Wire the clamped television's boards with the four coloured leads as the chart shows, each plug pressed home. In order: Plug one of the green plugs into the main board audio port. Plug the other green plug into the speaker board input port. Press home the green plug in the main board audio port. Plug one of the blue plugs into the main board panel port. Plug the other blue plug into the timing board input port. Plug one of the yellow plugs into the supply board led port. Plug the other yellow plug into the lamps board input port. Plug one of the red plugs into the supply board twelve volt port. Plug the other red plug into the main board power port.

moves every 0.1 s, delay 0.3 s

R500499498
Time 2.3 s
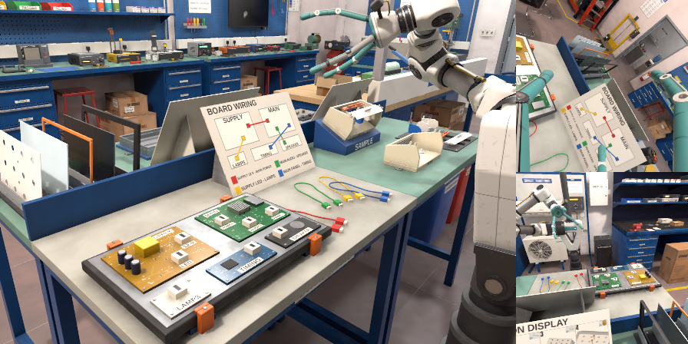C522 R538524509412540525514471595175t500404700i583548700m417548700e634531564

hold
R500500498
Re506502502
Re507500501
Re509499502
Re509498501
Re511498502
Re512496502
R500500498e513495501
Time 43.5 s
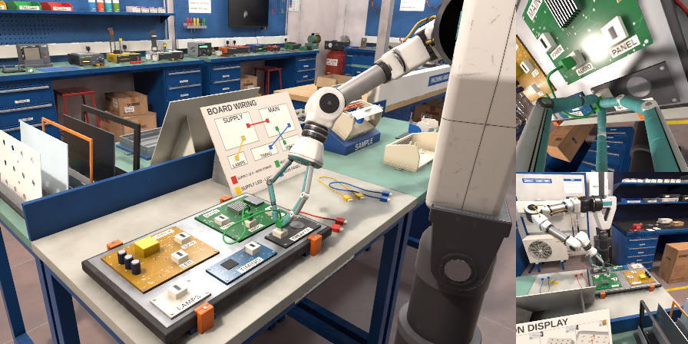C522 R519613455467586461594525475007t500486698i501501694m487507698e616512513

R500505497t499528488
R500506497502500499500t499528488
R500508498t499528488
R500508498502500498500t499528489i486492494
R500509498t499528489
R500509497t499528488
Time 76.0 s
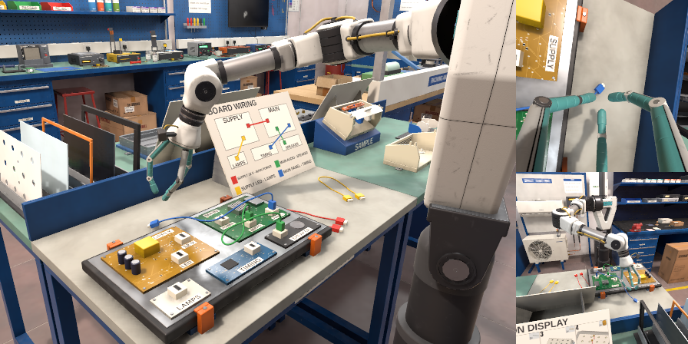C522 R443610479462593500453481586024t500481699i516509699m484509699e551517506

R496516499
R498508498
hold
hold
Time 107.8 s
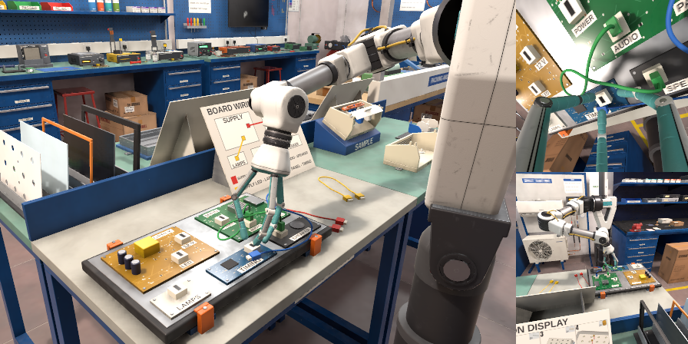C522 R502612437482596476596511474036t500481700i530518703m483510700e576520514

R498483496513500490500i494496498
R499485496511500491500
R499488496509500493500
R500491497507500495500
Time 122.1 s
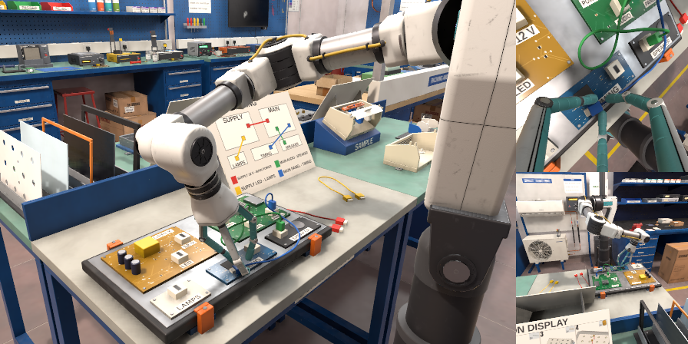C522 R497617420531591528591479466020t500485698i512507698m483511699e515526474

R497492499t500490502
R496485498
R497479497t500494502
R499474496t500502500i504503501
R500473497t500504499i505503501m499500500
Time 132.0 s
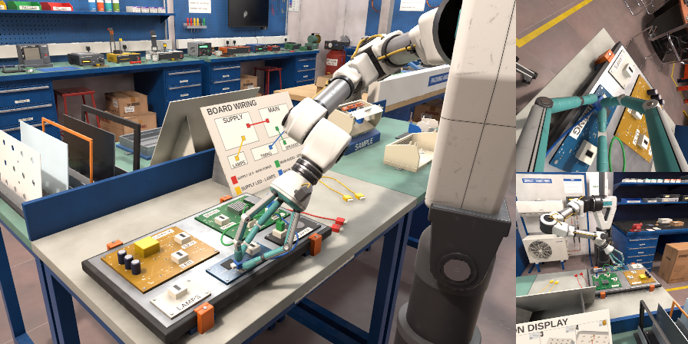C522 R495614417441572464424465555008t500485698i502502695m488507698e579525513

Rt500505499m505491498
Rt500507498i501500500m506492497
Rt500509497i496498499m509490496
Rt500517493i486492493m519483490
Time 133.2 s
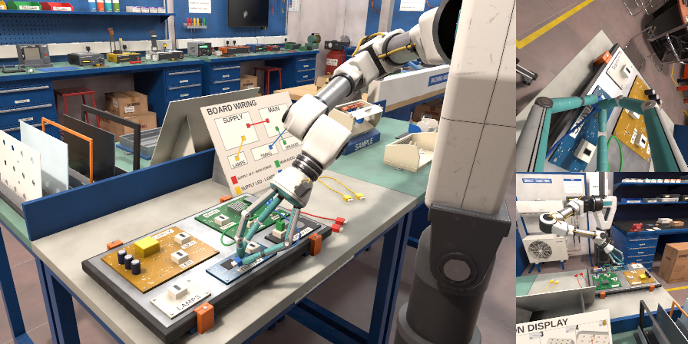C522 R496611417441572464424466556006t500486697i499500692m488507698e579524513

R502486505483521487500
R502487505480524485500t499521492i492496497m526476485
R502488506479526483500
R502489506478528483500
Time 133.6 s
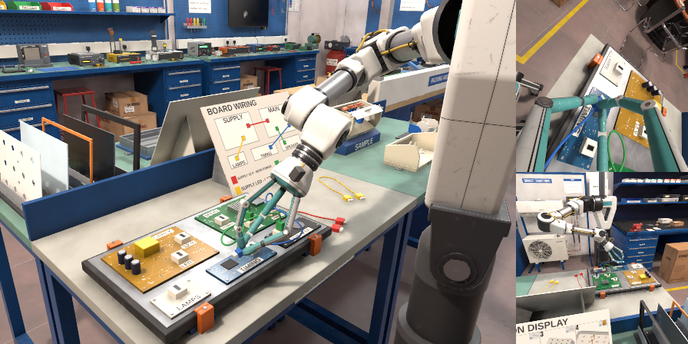C522 R496606418442573464431480570006t500486697i499500693m488507698e582522514

R503490507478528482500t499522492m526475484e516494502
R503492508479529482500e515495502
R503493508479529482500t499522492i493497498e514495501
R503494508479529482500
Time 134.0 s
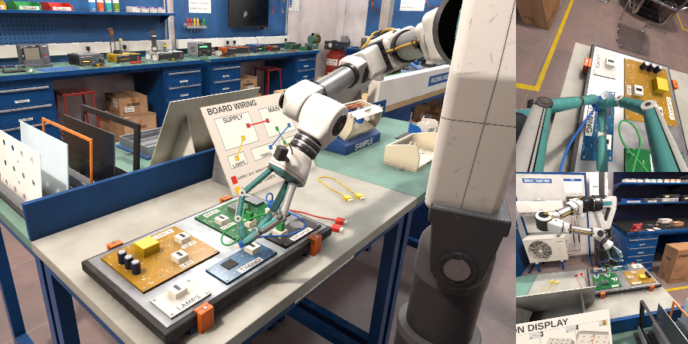C522 R497603420446575463454510588006t500486697i499500693m488507698e586521515

R503495509480529482500
R504496509480530482500t499522491i493497498m526474483
R504496509481530482500
R504497509481530482500t499522491i494498498m527474483
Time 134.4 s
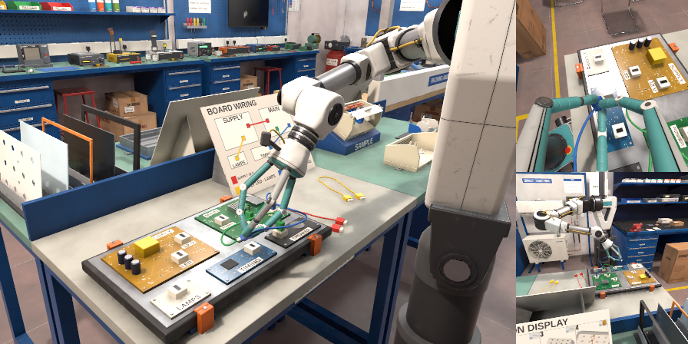C522 R498601423449577462489538592006t500486698i499500693m488507698e590520515

R504498509481530482500
R503499509481531482500
R503499509482531482500t499523491i495498499m527473482
R503500509482531481500
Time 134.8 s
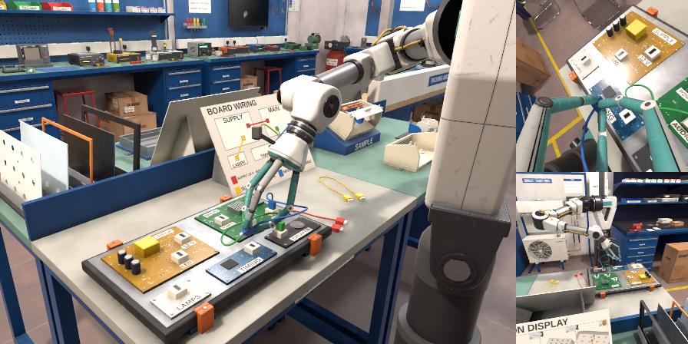C522 R499600427453579462529555578006t500486697i499500693m488507698e593520515

R504501508483531481500t500523492i486491493m529483486e507496500
R503502508483531481500
R503502507484531482500
R503504507484531482500t500520492i488492494m522482488
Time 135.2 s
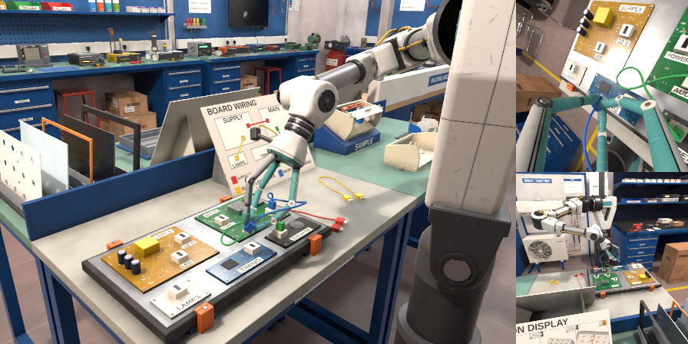C522 R500601430456581461564558550006t500486697i500500693m488507698e596520515

R503504507485531482500t500521491i491493496m519482488
R502505506487527484500t500491505i520511515m484501509
R502503503491518489500t500492506i521512516m484500510
R501502501t500494505
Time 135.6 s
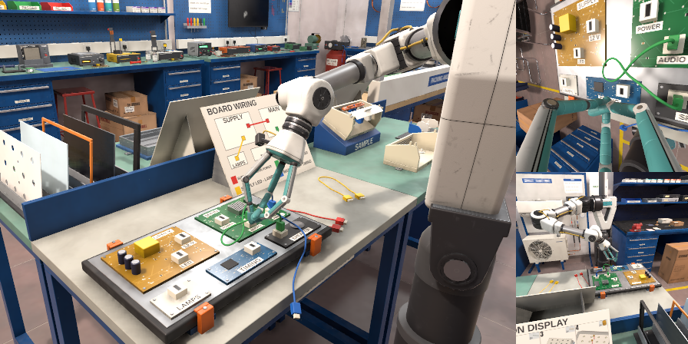C522 R502602433460583461587548513009t500499694i482490684m512502690e597520515

Rt500503501
Rt500506500
Rt500505498i508504504m502493498
Rt500505498m503492498
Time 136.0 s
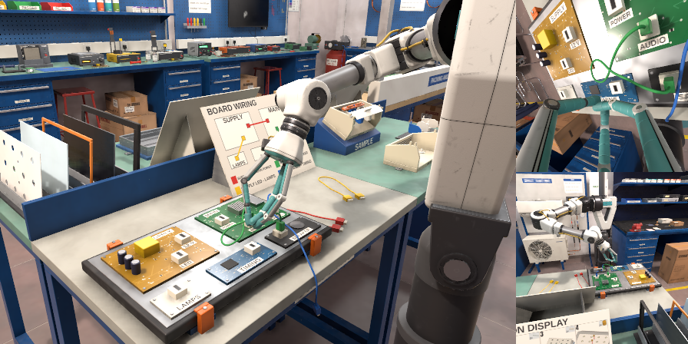C522 R502603435462584460592537490004t500491700i490495694m500506699e598520515

Rm502492498
Rt500506498i507503504m503492498
hold
hold
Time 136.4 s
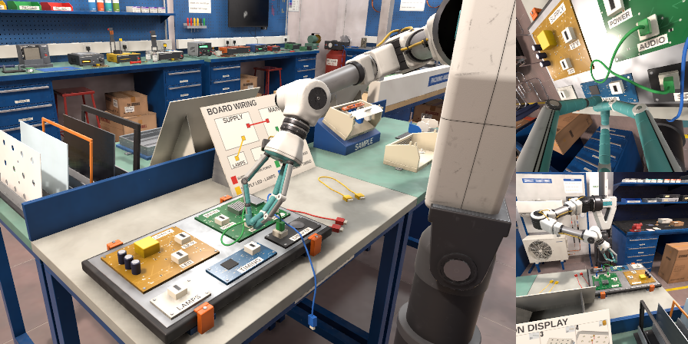C522 R502603435462584460592537490003t500493700i490495694m501506699e598520515

Ri508503504m502492498
Rt500505498
hold
hold
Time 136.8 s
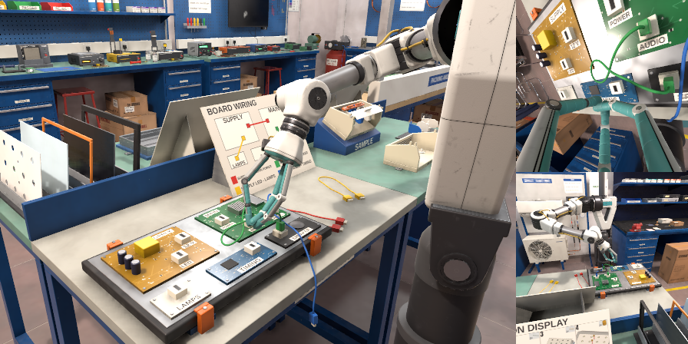C522 R502603435462584460592537490003t500493700i490495694m501506700e598520515

Rt500506498
hold
hold
hold
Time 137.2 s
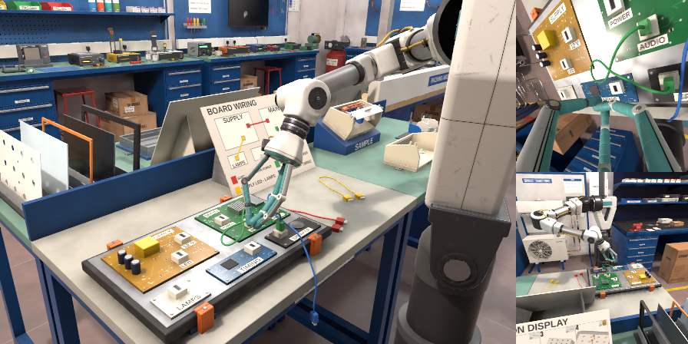C522 R502603435462584460592537490003t500493700i490495694m501506699e598520515

hold
hold
hold
hold
hold
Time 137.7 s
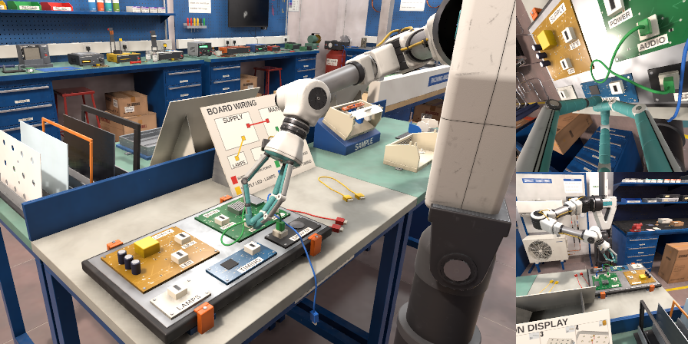C522 R502603435462584460592537490003t500493700i490495694m501506700e598520515

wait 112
B499501500
B493506498
B485514494
B476523490
B468531488
B460537486
B455542483
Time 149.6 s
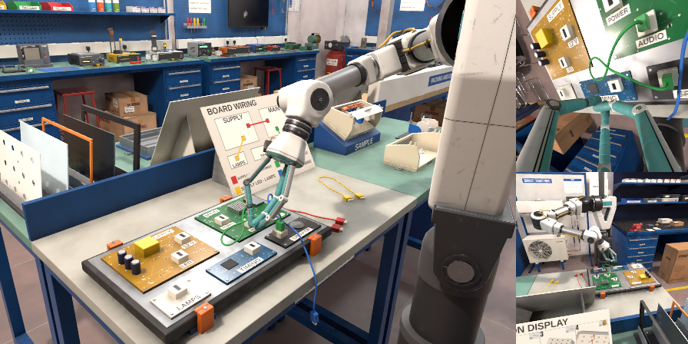C522 R505604432462583460592537489003t500493700i490495694m501506700e603520508

B452544481
B451546481
B450545482
B452544482
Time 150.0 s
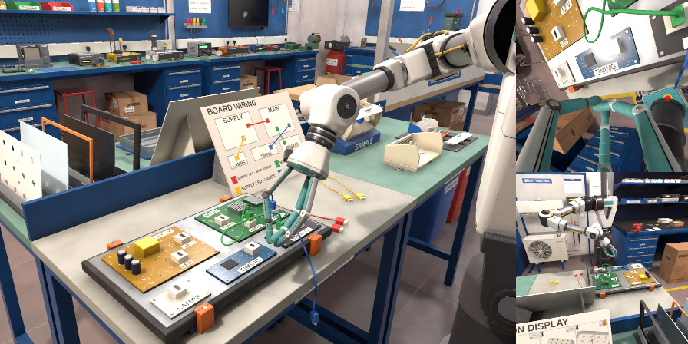C522 R514603415460584462592537486003t500493700i490495694m501506699e612521490

B456540483
B463535485
B469528488
B477521491
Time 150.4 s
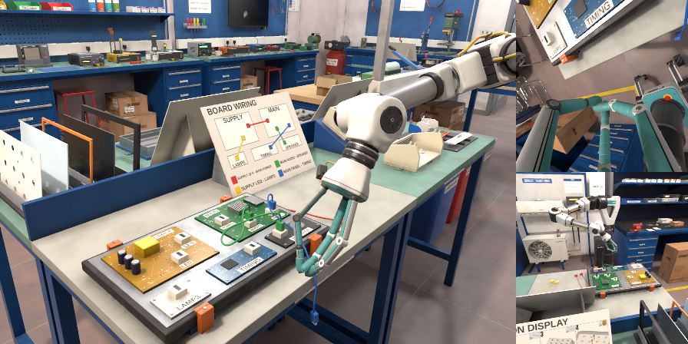C522 R527603392458584464591537481003t500493700i490495694m501506700e630520462

B486513495
hold
hold
hold
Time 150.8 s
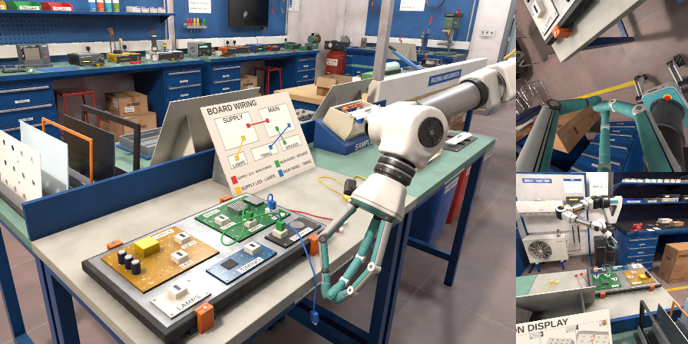C522 R534603376457584466590537478003t500493700i490495694m501506700e641520443

hold
hold
hold
hold
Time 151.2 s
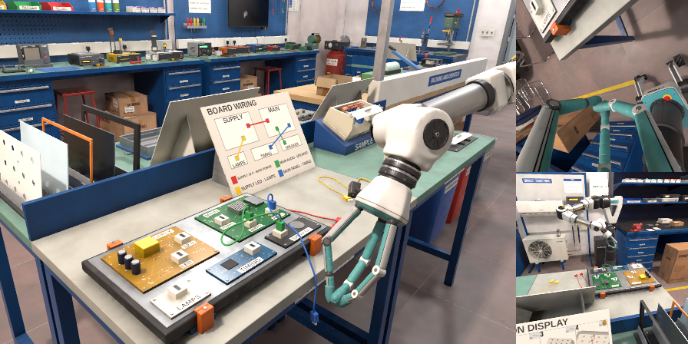C522 R535604376457584466590537477003t500493700i490495694m501506700e642520441

hold
hold
hold
hold
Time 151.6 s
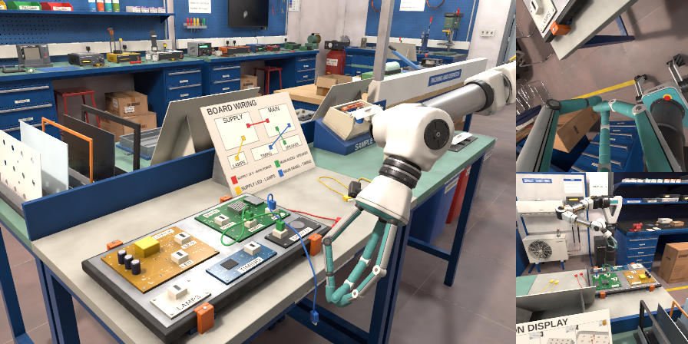C522 R535603376457584466590537477003t500493700i490495694m501506700e641520441

hold
hold
hold
hold
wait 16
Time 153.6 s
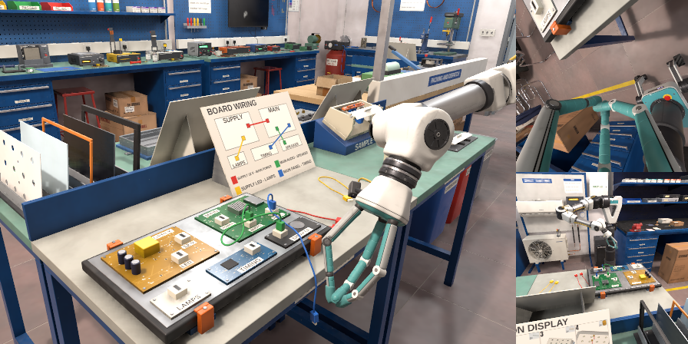C522 R535603376457584466590537477003t500493700i490495694m501506700e641520441

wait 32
R501500499500502499500m502493498
R503502501500505498500t500502498i512506504m498495498
R506505504501511496500t500494499i520510505m490500500
R508509507501517494500t500489500i526514506m484503501
R511513511501523492500t500490500i525513506m486502500
R512517514501528490500
R512521518502532490500m497501500
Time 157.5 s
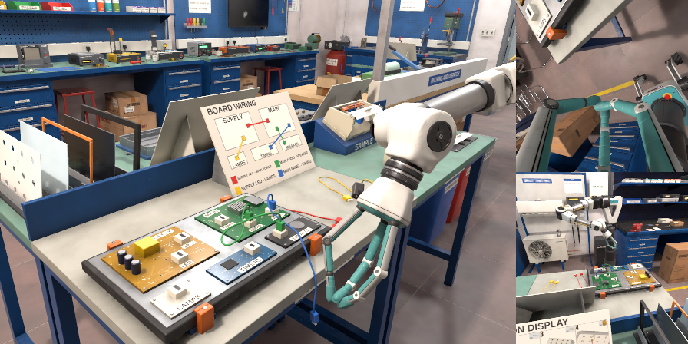C522 R536605377457585469589535471003t500488699i498499695m494508700e642520441

R511523520502534491500
R509524522502535493500
R508525522503535494500
R506526523503535495500e491513499
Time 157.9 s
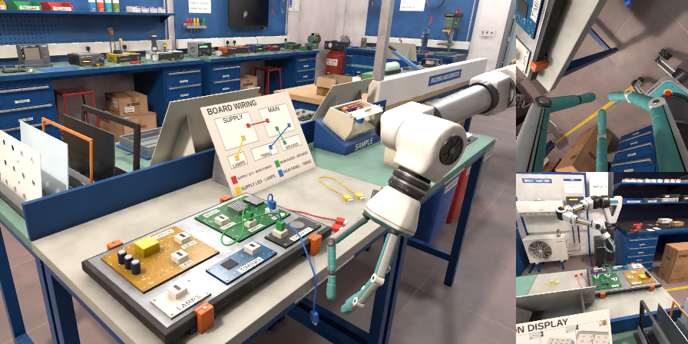C522 R540611383459589484579526445025t500481699i517509699m484510699e642521441

R505527523503536497500e488515498
R503527523504536498500
R502527522504536500500
R500526522505536501500
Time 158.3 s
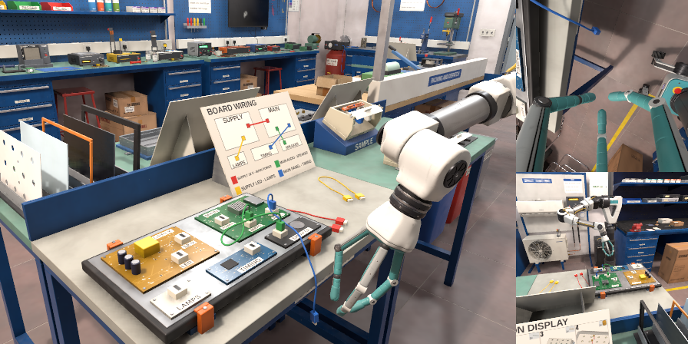C522 R542620392462592502553524419025t500481699i517509700m483510700e639525440

R499526522505536503500
R498526521505535504500
R498526519506535505500
R497525518506533507500e483528489
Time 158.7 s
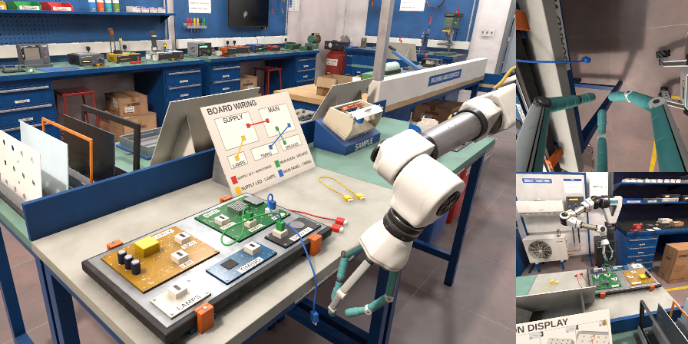C522 R543629401466592520517527405025t500481699i517509700m483510700e634532439

R496524517506531507500
R495523516506526507500
R496522513505521506500
R496518511504514505500
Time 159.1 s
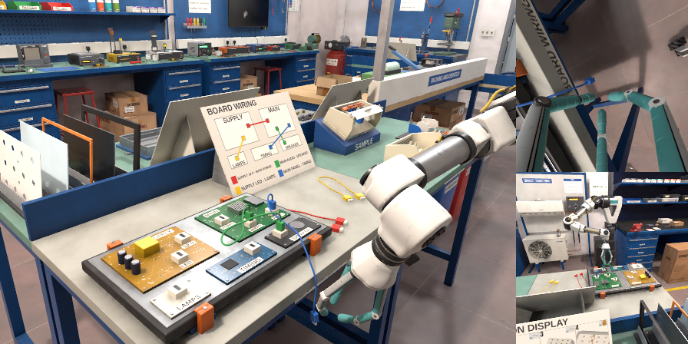C522 R542638410472588537479532408025t500481699i517509700m483510700e629542436

R497513508502508503500
R498508506
R498505503
hold
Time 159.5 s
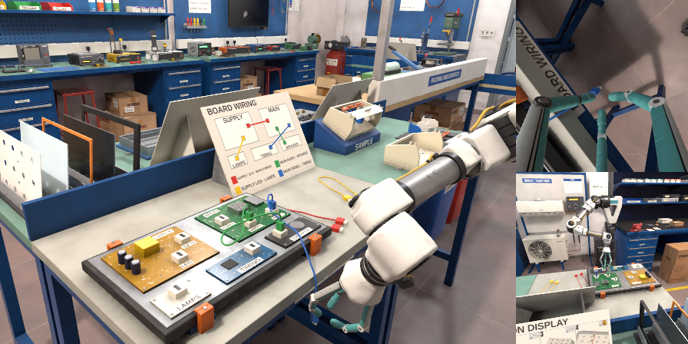C522 R541644415476585548456534417025t500481699i517509700m483510700e624550432

hold
hold
hold
R500502501
